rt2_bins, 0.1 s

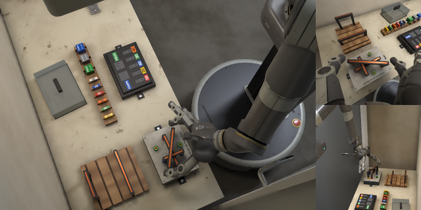R 546 146 128, 61 -35 -71, -50 -86 -1, 132, tips 0 -80 176, 30 124 157, 0 76 178, -30 123 158. Camera 691 348 1256, -13 -29 -95, -91 41 0

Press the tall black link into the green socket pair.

0 144 127 131 128 128 135 52 128 129 128 128 128 128 128 129 128 128 128 128
